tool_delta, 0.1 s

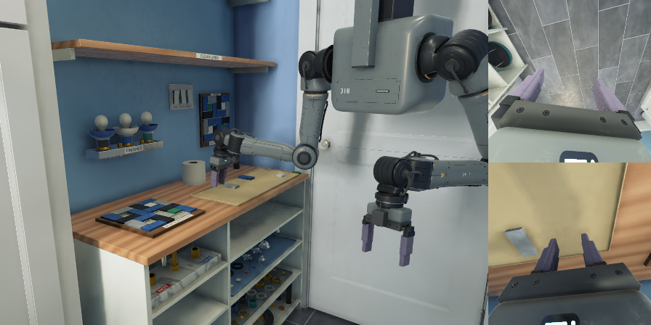R -117 412 1501, -13 99 7, -53 -1 -85, 45. L 352 410 818, -4 99 -9, 57 -5 -82, 94. Base. Camera 465, 0 21 98, 100 0 0

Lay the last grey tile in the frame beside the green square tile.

R490450501501500500500
